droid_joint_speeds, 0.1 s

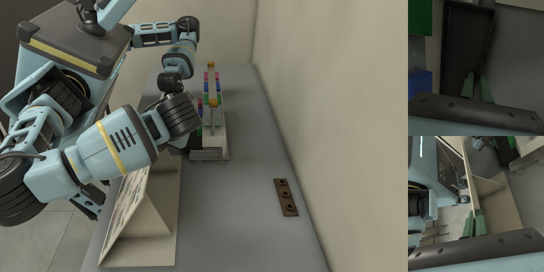R joints 149 81 -108 112 -36 101 138, 326 -330 246, -41 57 -71, 87 1 -50, 3. L joints 122 16 -108 123 75 -77 20, 373 26 26, 17 0 -98, -98 0 -17, 13. Torso joints 394. Base. Camera 459 -901 690, 0 80 -60, 100 0 0

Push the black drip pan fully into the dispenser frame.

[-0.03, -0.01, -0.02, 0.00, -0.02, -0.02, -0.02, 1.00, 0.01, -0.23, -0.20, 0.26, -0.86, -0.41, 0.65, 0.88, 0.010, 0.000, 0.000, 0.00]
